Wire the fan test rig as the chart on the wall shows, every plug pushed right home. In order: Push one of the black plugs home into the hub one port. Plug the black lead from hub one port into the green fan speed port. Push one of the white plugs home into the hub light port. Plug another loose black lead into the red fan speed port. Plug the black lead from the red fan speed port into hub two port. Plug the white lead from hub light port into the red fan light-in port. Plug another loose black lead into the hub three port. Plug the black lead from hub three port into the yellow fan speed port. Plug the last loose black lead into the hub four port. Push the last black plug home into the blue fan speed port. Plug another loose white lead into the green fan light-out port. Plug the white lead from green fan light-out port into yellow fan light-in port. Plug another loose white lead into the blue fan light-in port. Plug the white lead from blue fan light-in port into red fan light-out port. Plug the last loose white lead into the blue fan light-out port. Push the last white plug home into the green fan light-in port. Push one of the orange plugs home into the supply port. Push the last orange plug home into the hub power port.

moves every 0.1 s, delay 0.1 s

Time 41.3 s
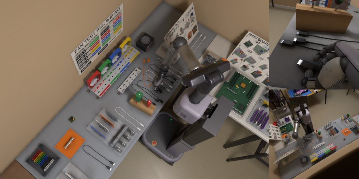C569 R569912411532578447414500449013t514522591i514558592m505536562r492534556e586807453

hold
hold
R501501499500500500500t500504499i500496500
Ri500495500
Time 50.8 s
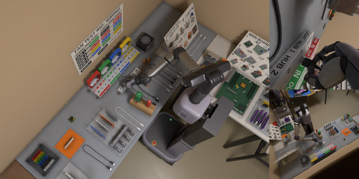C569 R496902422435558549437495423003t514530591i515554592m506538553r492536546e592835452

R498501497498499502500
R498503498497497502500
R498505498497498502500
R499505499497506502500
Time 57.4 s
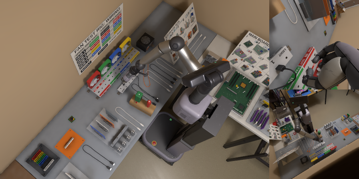C569 R500876418478595524434503425007t515525591i515553592m505537562r492534555e574779434

Re497492488
hold
hold
hold
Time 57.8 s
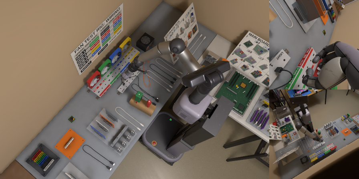C569 R500870418485597520431504427007t515525591i515553592m505537562r492534555e573774427

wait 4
R501500499
hold
hold
hold
B500501503
B499504511
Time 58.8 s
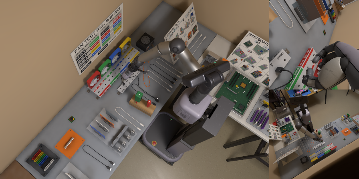C569 R500870418485597520432504427007t515525591i515553592m505537562r492534555e573774427

B499509524
B498514537
B497519548
B496523557
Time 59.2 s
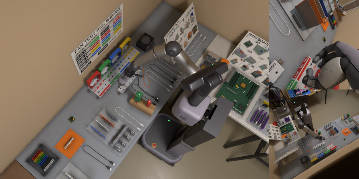C569 R492871405484597518438504422007t515525591i515553592m505537562r492534555e566774422

B496525565
B495527571
B494529575
B494529577
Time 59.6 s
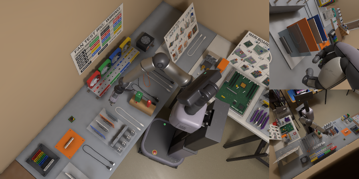C569 R478871371481597515455504411007t515525591i515553592m505537562r492534555e548774403

R501499498 B494529577
B495528574
B495526569
B496524562
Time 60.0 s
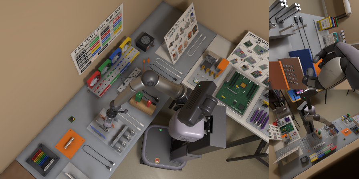C569 R472871329478597510476505403007t515525591i515553592m505537562r492534555e532774376

B496521554
B497517543
B498512532
B499507520
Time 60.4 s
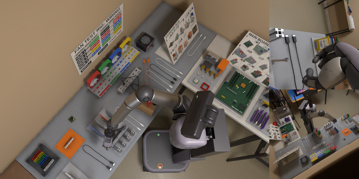C569 R473871301476597507491505401007t515525591i515553592m505537562r492534555e525774354

hold
hold
hold
hold
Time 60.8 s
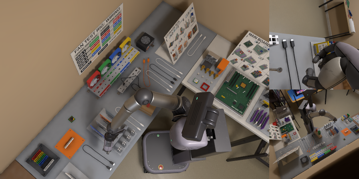C569 R473871297476597506493505400007t515525591i515553592m505537562r492534555e524774350

hold
R501497499i500501500
R501487500
R502474502500500499500t500498499i500502500
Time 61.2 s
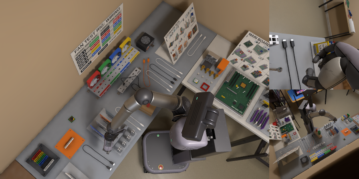C569 R473870297476597506493504400007t515525591i515554592m505537562r492534555e524774350

R503457502500501498500
R504442504500501497500t500497500i500502500
R506431506500501497500
R509427513501502495500t500498500i500502500e543462494
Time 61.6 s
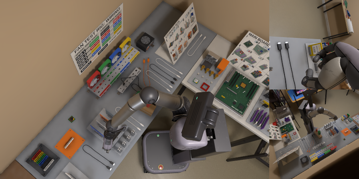C569 R474856298478597506493504400010t515523590i515556592m505537562r492534555e530766349

R519436527501503492500e543466503
R528451543501504489500
R537471556501505486500
R541486564501505484500
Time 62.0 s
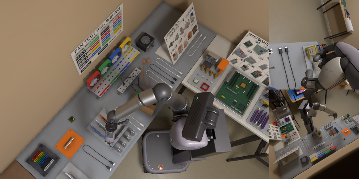C569 R481836308487599507490506401013t515522590i515557592m505537562r492534555e544754349

R543496567501505483500e528488532
R544500567500505484500e527491531
R544501567500506484500
R545501567500506484500e525495523
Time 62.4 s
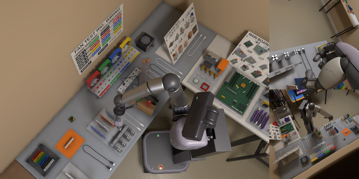C569 R494834327504600507485508401013t515522590i515557592m505537562r492534555e555749360

R545502568501506483500e519494501
R544502568500506483500e512494487
R544501567500506484500e505496487
R543500567500506484500e495499488
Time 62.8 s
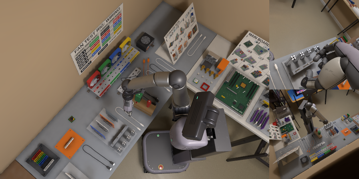C569 R512834352525597504479510403013t515522590i515557592m505537562r492534555e562747363

R544501568500506484500e483503486
R544501569499506483500e470509484
R544502568499506484500e460515488
R543504567499506484500e461519506
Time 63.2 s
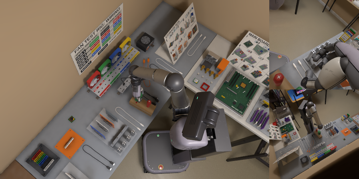C569 R529834374542591499474511404013t515522590i515557592m505537562r492534555e559748359

R541516562499505485500e465522526
R538532555499505487500e470526542
R529553539500503490500e471531545
R520569523e471536544
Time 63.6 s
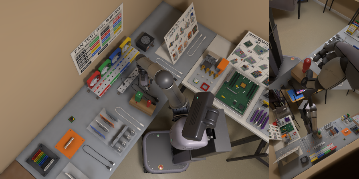C569 R543840393555583493469513406013t515522590i515557592m505537562r492534555e548754366

R512578509501500496500e475539543
R509580503
R507581501
R507580501501501500500
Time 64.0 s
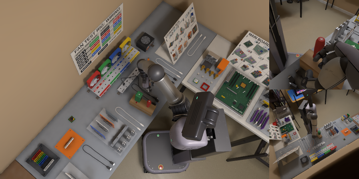C569 R547866397559580493469515406013t515522590i515557592m505537562r492534555e540767381

R506575500
R506566500501501500500e489552528
R505553499
R504541499
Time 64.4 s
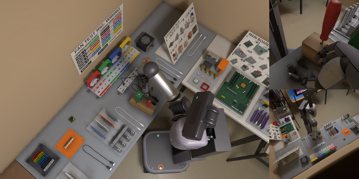C569 R549890398560580492468515406013t515522590i515557592m505537562r492534555e535784394

R503525499
hold
hold
R500500499500500500500
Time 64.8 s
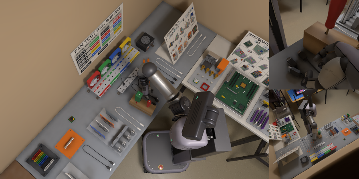C569 R550899398560580493468515406013t515522590i515557592m505537562r492534555e534793397

R500499499
hold
R503503499
R508509499500501499500
R513517498
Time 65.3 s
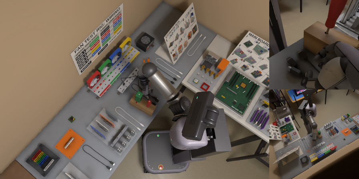C569 R550899397560580493468515406013t515522590i515557592m505537562r492534555e534794398

R517523498499501498500
R519526498499501498500
R517525499
R513520499500501499500
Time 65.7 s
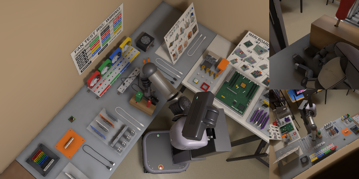C569 R556907397562578491467515407013t515522590i515557592m505537562r492534555e535800401

R508514499
R504509499
hold
R501501499
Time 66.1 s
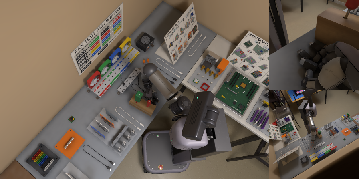C569 R558912397562578490467515407013t515522590i515557592m505537562r492534555e537805403

hold
Rt500505500i500495500
hold
Ri500495500
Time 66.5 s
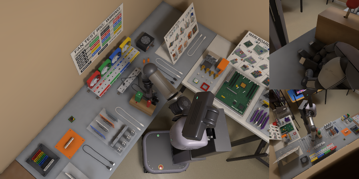C569 R559912397562578490467515407010t515524590i515555592m505537562r492534555e537806403

Ri501495500
Rt500497500i500499500
Rt501507496i502491495m500500499r500500499
Rt502518490i504482488m500500497r500500498
